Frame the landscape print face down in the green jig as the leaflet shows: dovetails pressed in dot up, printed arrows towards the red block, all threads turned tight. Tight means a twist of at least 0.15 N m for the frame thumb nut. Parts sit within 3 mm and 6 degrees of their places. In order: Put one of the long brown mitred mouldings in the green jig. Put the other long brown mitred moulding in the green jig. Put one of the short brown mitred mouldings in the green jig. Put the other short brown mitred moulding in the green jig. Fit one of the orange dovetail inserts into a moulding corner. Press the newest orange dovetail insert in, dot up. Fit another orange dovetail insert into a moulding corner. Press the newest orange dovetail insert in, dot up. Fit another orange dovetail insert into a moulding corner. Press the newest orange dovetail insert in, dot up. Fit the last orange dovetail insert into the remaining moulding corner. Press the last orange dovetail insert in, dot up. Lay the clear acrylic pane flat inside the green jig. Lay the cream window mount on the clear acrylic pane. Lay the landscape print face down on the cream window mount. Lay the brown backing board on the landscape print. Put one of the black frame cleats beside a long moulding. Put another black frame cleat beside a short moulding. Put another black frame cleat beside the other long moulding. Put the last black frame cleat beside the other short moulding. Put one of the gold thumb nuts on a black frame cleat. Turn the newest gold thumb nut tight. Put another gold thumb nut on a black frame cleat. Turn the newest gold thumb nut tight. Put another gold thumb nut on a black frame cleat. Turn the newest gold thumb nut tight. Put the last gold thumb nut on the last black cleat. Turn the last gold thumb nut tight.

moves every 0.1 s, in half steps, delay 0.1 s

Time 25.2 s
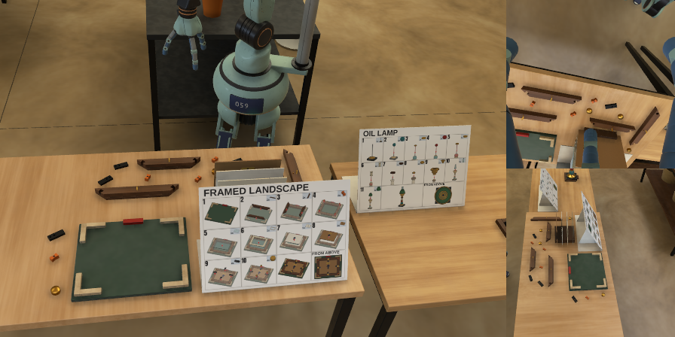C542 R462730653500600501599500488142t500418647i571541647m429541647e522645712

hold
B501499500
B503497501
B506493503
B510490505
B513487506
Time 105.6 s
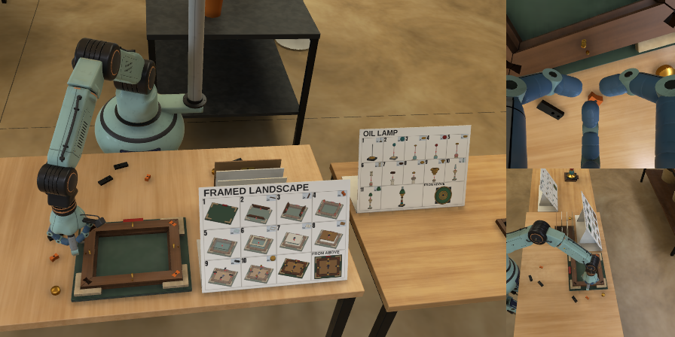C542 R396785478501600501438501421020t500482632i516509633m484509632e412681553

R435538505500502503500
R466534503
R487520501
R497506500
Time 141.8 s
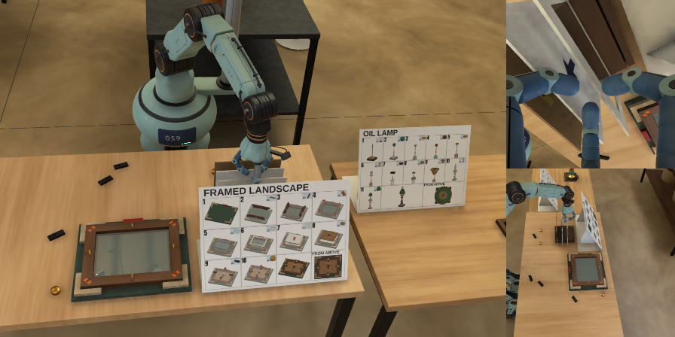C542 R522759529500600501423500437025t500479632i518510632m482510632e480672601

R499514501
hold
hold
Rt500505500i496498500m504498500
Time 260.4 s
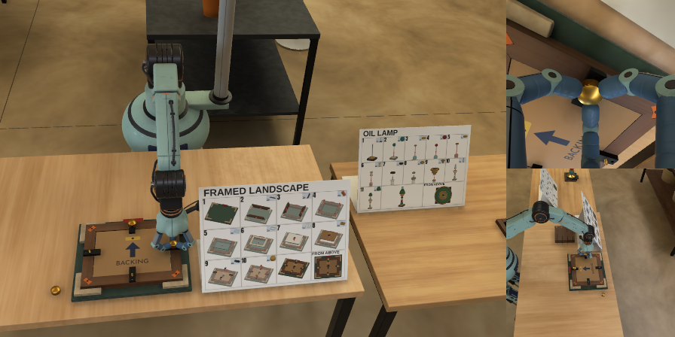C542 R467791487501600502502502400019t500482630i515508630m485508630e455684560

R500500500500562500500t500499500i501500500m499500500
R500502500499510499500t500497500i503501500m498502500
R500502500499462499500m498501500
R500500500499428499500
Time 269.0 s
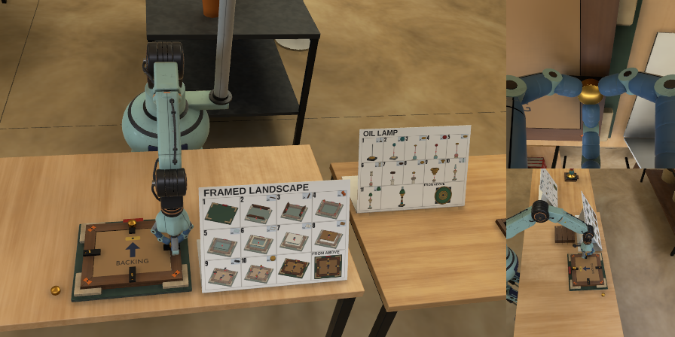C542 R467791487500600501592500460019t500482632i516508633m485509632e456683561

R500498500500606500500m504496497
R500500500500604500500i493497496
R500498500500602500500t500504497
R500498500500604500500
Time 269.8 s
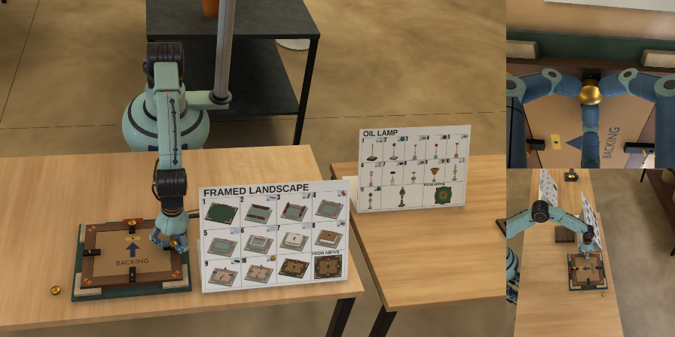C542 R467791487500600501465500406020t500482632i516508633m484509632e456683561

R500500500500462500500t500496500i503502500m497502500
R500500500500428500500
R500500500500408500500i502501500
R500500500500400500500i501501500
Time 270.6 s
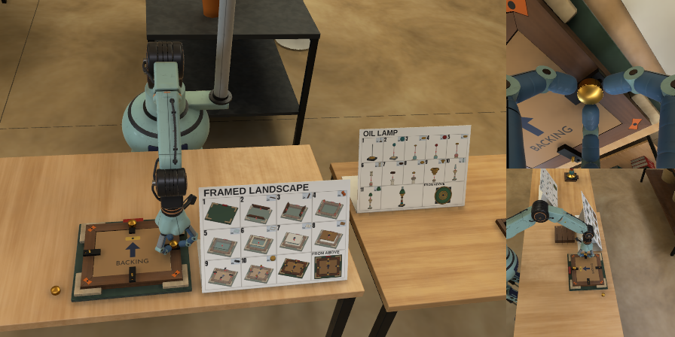C542 R467791487500600500556500417029t500477632i520511633m481511632e456683561

R500500500500398500500
R500500500500398500500
R500500500500398500500
R500500500500400500500
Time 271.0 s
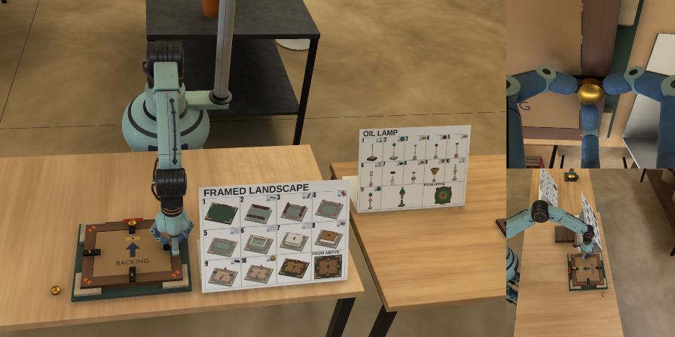C542 R467791487500600500598500480029t500477632i520511633m480511632e456683561

R500500500499400501500
R500500500499398501500
R500500500500400500500t500505500i495498500m504498500
R500500500500416500500
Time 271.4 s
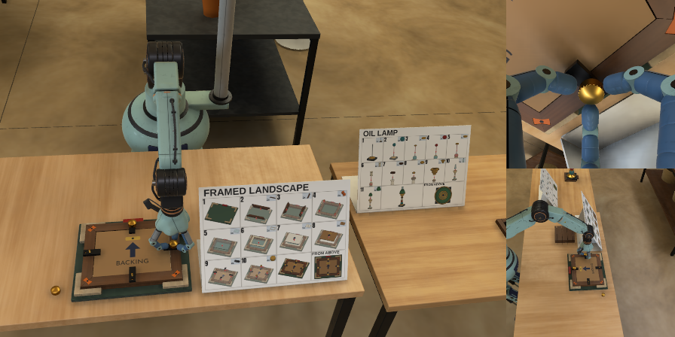C542 R467791487500600500584500554029t500477632i520511633m480511632e456683561

R500500500500438500500t500505500m504498500
R500500500500466500500t500500499i498498498m502499499
R500500500t500504496i492494493m507496494
Rt500506495i490493492m510495493
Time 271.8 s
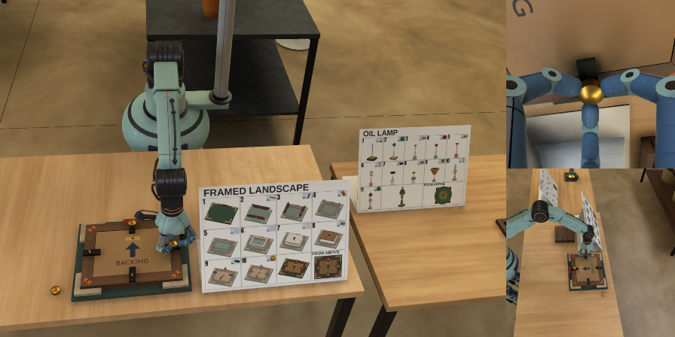C542 R467791487500600500550500587022t500481633i516510633m483509632e456683561

Rt500506497m509496495
R501498499500502500500t500506498i490493494
R501498499500516500500m508496496
R500498500500536500500i490494494
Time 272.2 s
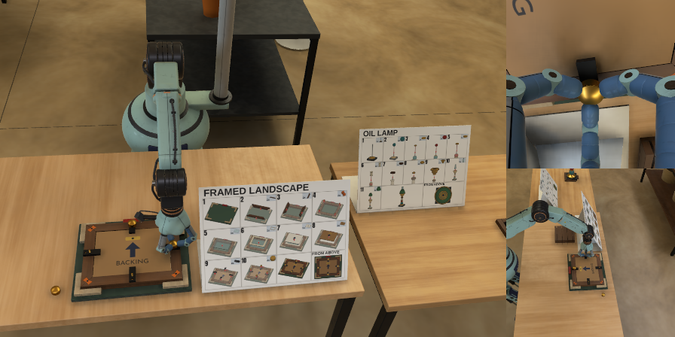C542 R467791487500600501550500587019t500482631i515509632m485508631e456683561

R500498500500566500500i490494493
R500500500500590500500t500504498i492495495m506496497
R500500500500602500500i492496495m505497497
R500500500500604500500t500505497
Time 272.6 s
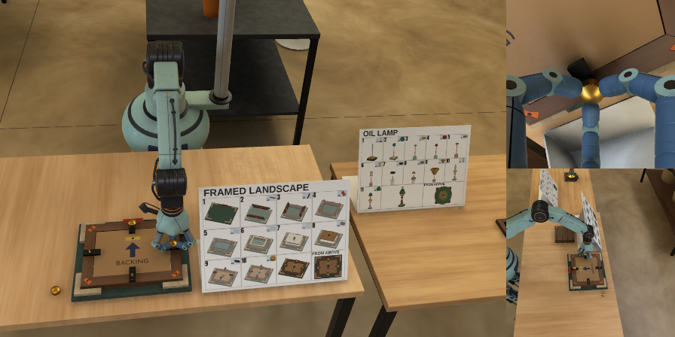C542 R467791487500600500583500555019t500482632i515509632m485509631e456683561

R500500500500604500500i491496494m506496496
R500500500501606499500
R500500500501606499500
R500500500500604500500
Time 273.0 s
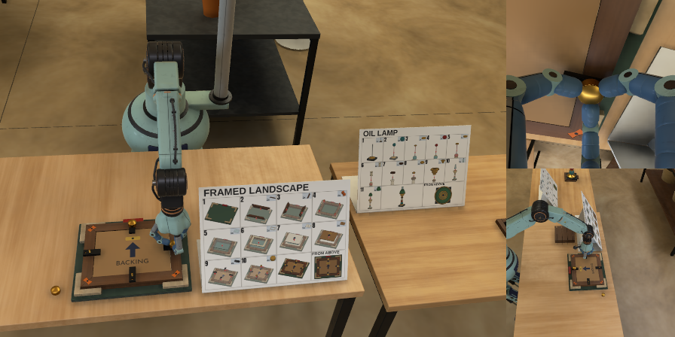C542 R467791487500600500598500479019t500482632i515509632m485508631e456683561

R500500500500604500500
R501498499500604500500
R501500499500602500500i492495495
R500500500500602500500
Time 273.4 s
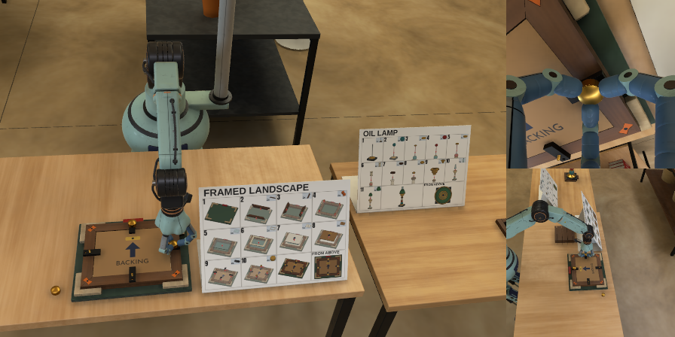C542 R467791487500600500553500415019t500482632i515509632m485508631e456683561

R500500500501604499500
R500500500500602500500t500504498i494497497m504497498
R500500500500584500500t500501499i498499499m502499499
R501500499499558499500t500499500i501501500m499500500
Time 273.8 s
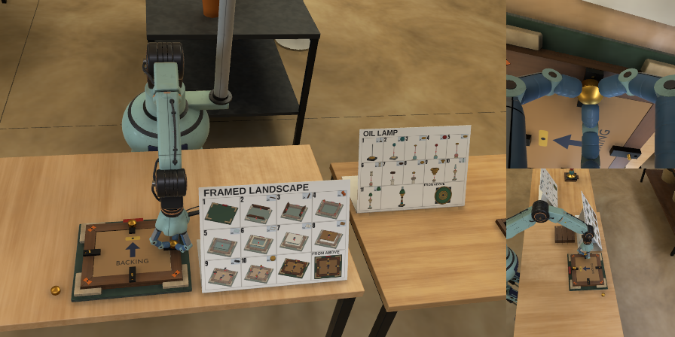C542 R467791487500600501479501402019t500482632i515508632m485508631e456683561

R501500499500510500500t500497500i503501500m498501500
R500500500500462500500t500497500i503502500m497502500
R500500500500426500500
R500500500500408500500
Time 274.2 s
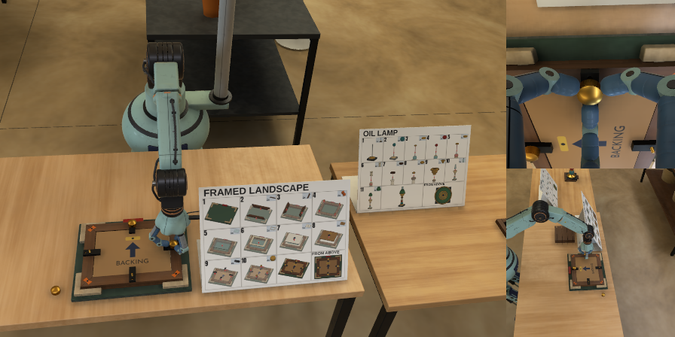C542 R467791487500600500468500405025t500479632i518510633m482509632e456683561

R500500500500400500500t500499500i501501500
R500500500500398500500
R500500500500398500500t500499501
R500500500500398500500i501500500m499501501
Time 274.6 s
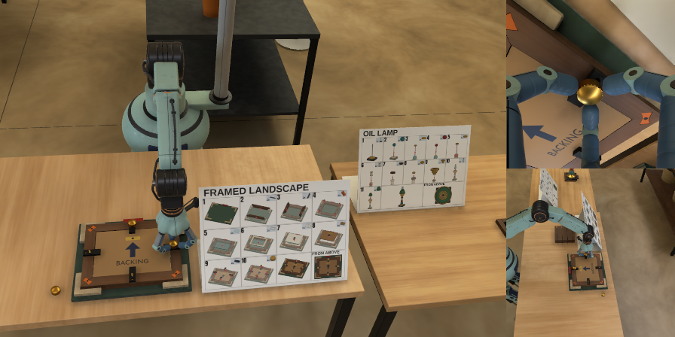C542 R467791487500600500540500408028t500478632i519511633m481511632e456683561

R500500500500400500500
R500500500500400500500
R500500500499400501500
R500500500499400501500
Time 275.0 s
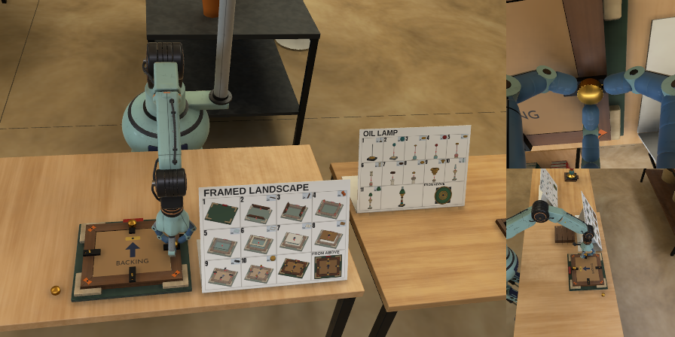C542 R467791487500600501593500462029t500477633i520511633m480511633e456683561

R500500500500398500500
R500500500500398500500
R500500500500400500500
R500500500500402500500t500506500i495498500m505497500
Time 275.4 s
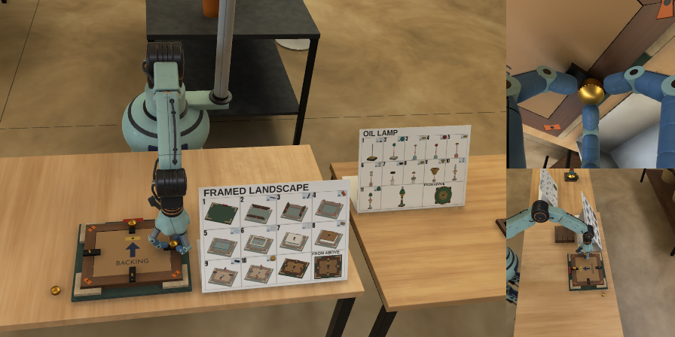C542 R467791487500600500593500537030t500477633i520511633m480511633e456683561

R500500500500416500500
R500500500500438500500t500502500i498499500m502499500
R500500500499466501500t500503497i495497496m505497496
R500500500499488501500t500507495i490493492m510494492
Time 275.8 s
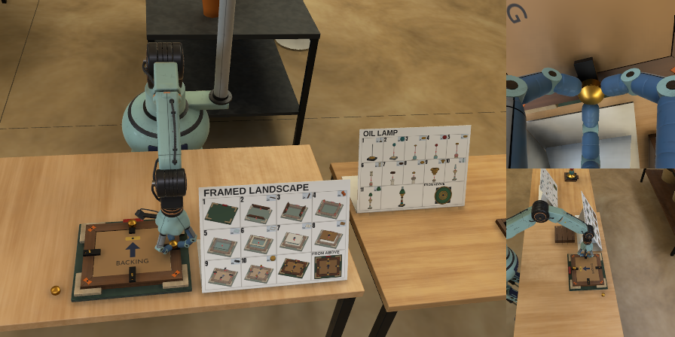C542 R467791487500600501554499584022t500481633i517510633m484509633e456683561

R500498500500498500500t500508494i488492491m512494491
R500498500t500505497i492494495m508496495
R500498500500504500500i493495496m507497496
R500498500500518500500t500504498
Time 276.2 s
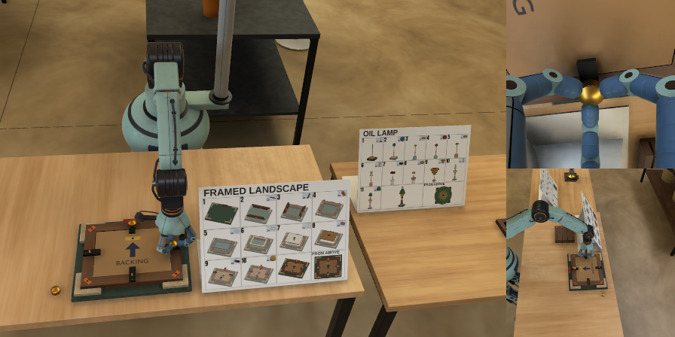C542 R467791487500600500549500587019t500483631i515509631m485508631e456683561

R500498500500536500500i494495496
R500498500500564500500i494496496m506497497
R500498500500590500500t500503498m505497497
R500498500500604500500i493497496
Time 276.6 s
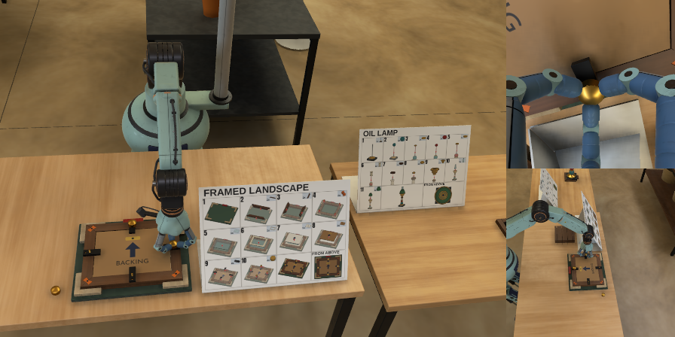C542 R467791487500600500572500570019t500483632i516508632m485509632e456683561

R500498500500606500500t500504497m506496496
R500498500500604500500t500505497i492497495
R500498500500604500500
R500498500500602500500i492496495
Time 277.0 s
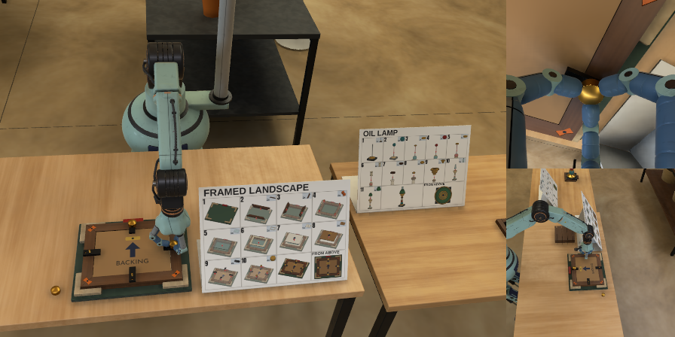C542 R467791487499600500600501498019t500482632i516508632m485509632e456683561

R500498500499602499500
R500498500499604499500
R500498500500606500500
R500498500501604499500
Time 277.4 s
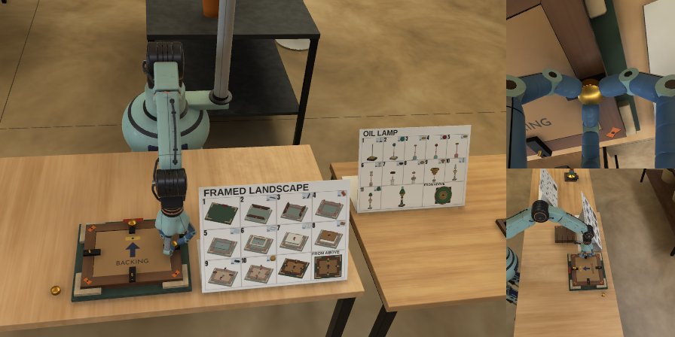C542 R467791487500600500570500428019t500482632i516508632m485509632e456683561

R503498500501604499500
R500498500500604500500
R500500500500600500500t500504498i494498497m505497497
R501498499500584500500t500501499i498499499m502499499
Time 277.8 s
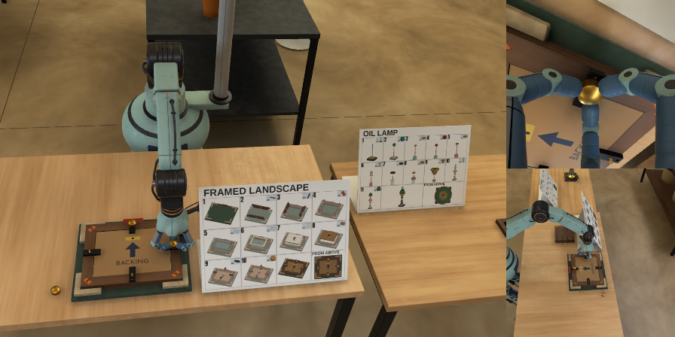C542 R467791487500600501498501400019t500482632i516508632m485508632e456683561

R501498499500560500500t500499500i501500500m499501500
R501500499500512500500t500497500i503501500m498502500
R500500500500462500500t500497500i503502500m498502500
R500500500500426500500
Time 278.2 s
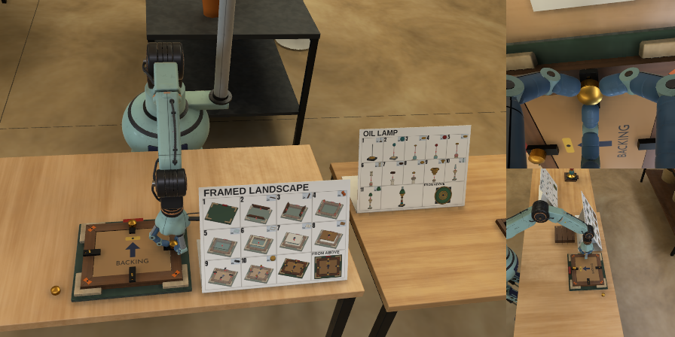C542 R467791487500600501458500409023t500480632i517509632m483509632e456683561

R500500500500408500500m498501500
R500500500500400500500t500499500i501501500
R500500500500398500500
R500500500500398500500
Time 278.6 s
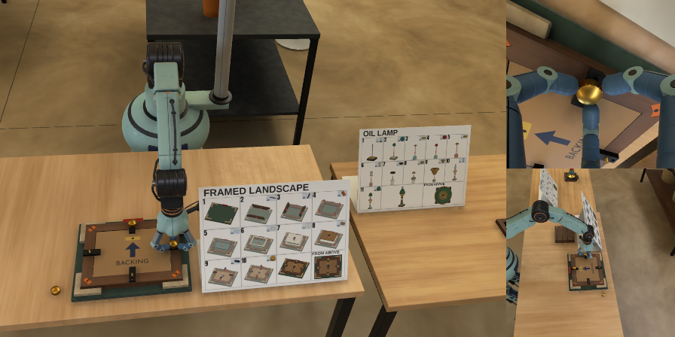C542 R467791487500600501521500402028t500478632i519510632m481511632e456683561

R500500500500400500500
R500500500500398500500m499500500
R500500500499398501500
R500500500499398501500
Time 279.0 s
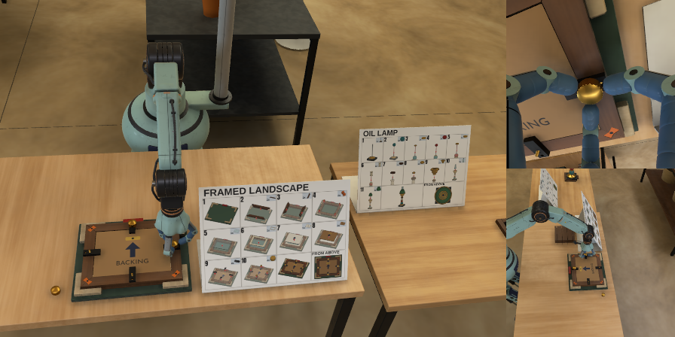C542 R467791487500600501583500445029t500478632i520511632m481511632e456683561

R500500500500398500500
R500500500500400500500
R500500500500400500500
R501500501500398500500
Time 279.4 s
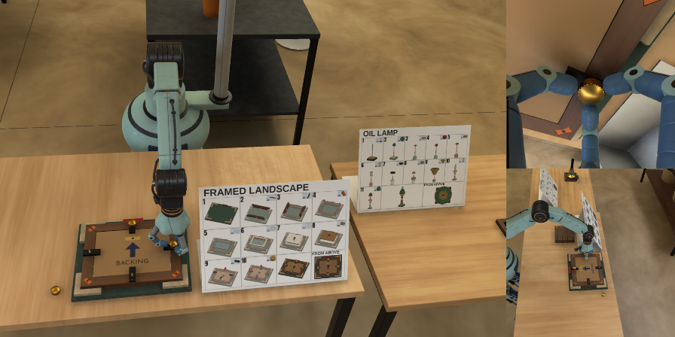C542 R467791487500600500598500518029t500477632i520511632m480511632e456683561

R500500500500402500500t500505500i496498500m504498500
R500500500500418500500
R500500500499438501500i496498500m504498500
R500500500499466501500t500501499i497498498m503498498
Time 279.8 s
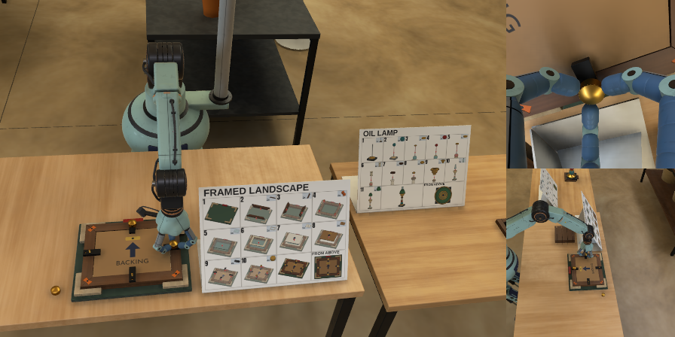C542 R467791487500600501562499578023t500481632i517510632m483510632e456683561

Rt500506495i490493492m510494492
Rt500508494i488492490m512494491
Rt500507496i489493492m510495493
R500498500500502500500t500507497i489493493m510495495
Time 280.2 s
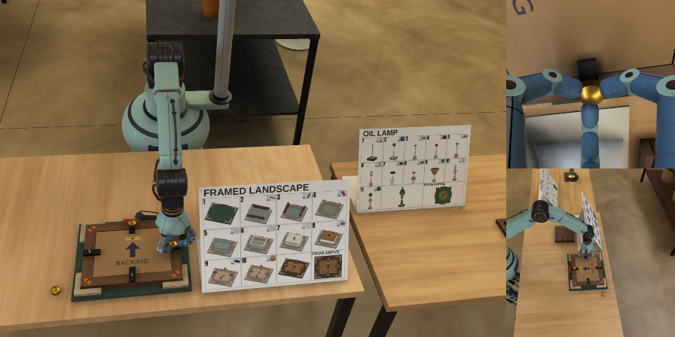C542 R467791487500600500549500587019t500483631i516509631m485508630e456683561

R500498500500516500500
R500498500500536500500i490493494m509496495
R500500500501566499500t500506497i490494494m508496495
R500500500501592499500t500505497i491495494m506496496
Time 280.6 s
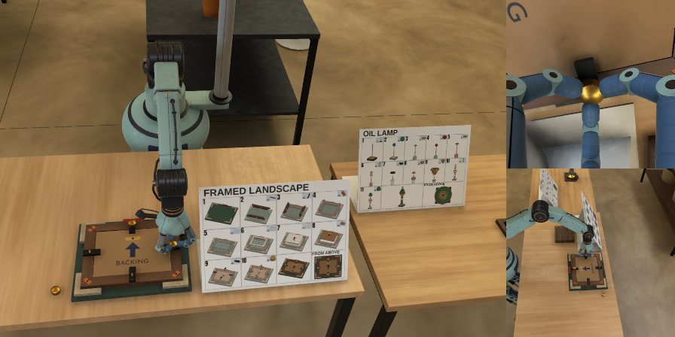C542 R467791487500600500561500579019t500483631i516509632m486509631e456683561

R500500500500602500500
R500500500500604500500m506495496
R500500500500604500500t500506497i490495494m507495496
R500500500500604500500
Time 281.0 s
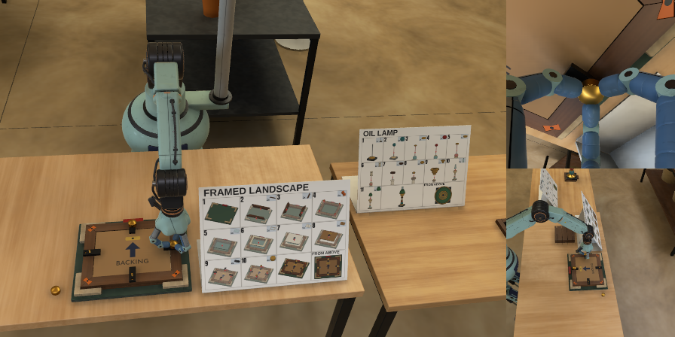C542 R467791487500600500598500518019t500482631i516508632m486509631e456683561

R500500500500602500500
R500500500500604500500
R500500500501604499500
R500500500501606499500
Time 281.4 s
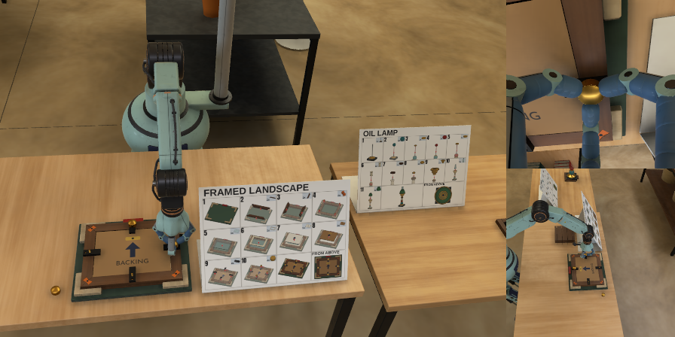C542 R467791487499600500582501443019t500482631i516508632m486508631e456683561

R500500500500604500500
R501500499500604500500
R501500499500604500500
R500500500500602500500t500504498i494497496m505497497
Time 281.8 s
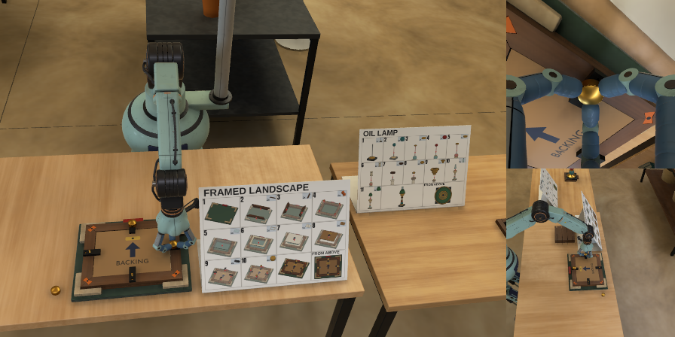C542 R467791487500600501517501402019t500482631i515508632m485508632e456683561

R500500500500584500500t500502499i498499499m502499499
R501500499500558500500t500499500i501500500m499501500
R501500499500510500500t500497500i503501500m498502500
R500500500500462500500t500497500i503502500m498502500
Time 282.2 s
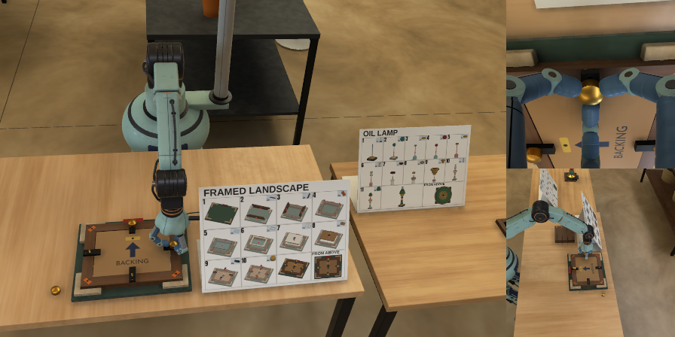C542 R467791487500600501456501410021t500482632i516509632m484509632e456683561

R500500500500426500500
R500500500500408500500
R500500500500400500500t500499500m498500500
R500500500500398500500m498501500
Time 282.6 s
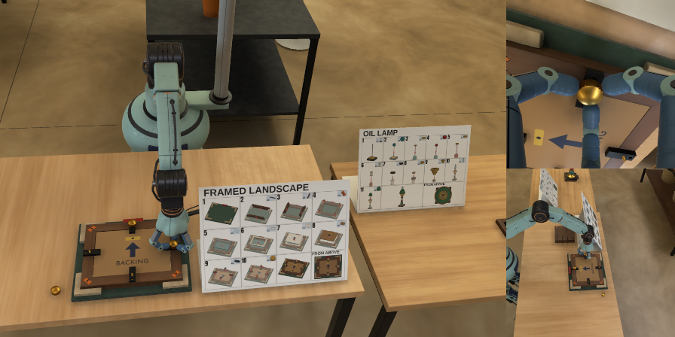C542 R467791487500600501502501400026t500479632i519510632m482511632e456683561

R500500500500398500500t500499501
R500500500500400500500i501501501
R500500500500398500500
R500500500500398500500
